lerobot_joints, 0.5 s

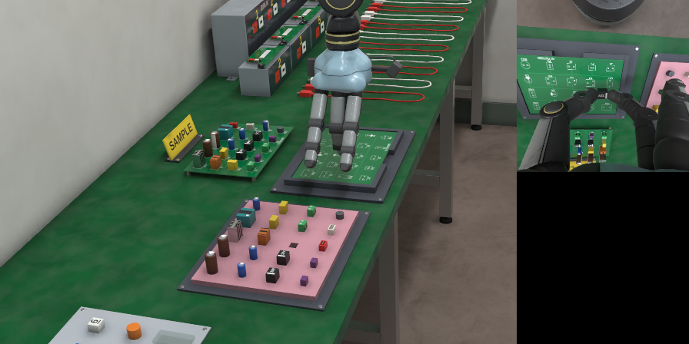R joints 16 30 26 128 -21 26 -77, 553 66 68, -1 6 -100, -20 98 6, 15, tips 0 -21 176, 30 111 168, 0 18 178, -30 116 164. Torso joints 474. Camera -110 1329 736, 50 -74 -45, -85 -52 -9
{"j1.pos": 16.4, "j2.pos": 29.7, "j3.pos": 25.8, "j4.pos": 128.2, "j5.pos": -20.9, "j6.pos": 26.3, "j7.pos": -76.6, "grip.pos": 10, "thumb_x.pos": 0.0, "thumb_y.pos": -20.7, "thumb_z.pos": 176.1, "index_x.pos": 30.3, "index_y.pos": 111.2, "index_z.pos": 168.0, "middle_x.pos": 0.0, "middle_y.pos": 17.6, "middle_z.pos": 178.3, "ring_x.pos": -30.3, "ring_y.pos": 116.4, "ring_z.pos": 164.2, "t1.pos": 473.8}

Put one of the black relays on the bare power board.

{"j1.pos": 16.6, "j2.pos": 32.7, "j3.pos": 22.9, "j4.pos": 128.2, "j5.pos": -23.6, "j6.pos": 23.3, "j7.pos": -76.9, "grip.pos": 0, "thumb_x.pos": 0.0, "thumb_y.pos": -16.2, "thumb_z.pos": 174.5, "index_x.pos": 30.3, "index_y.pos": 116.7, "index_z.pos": 163.2, "middle_x.pos": 0.0, "middle_y.pos": 12.2, "middle_z.pos": 176.6, "ring_x.pos": -30.3, "ring_y.pos": 116.7, "ring_z.pos": 164.1, "t1.pos": 473.9}
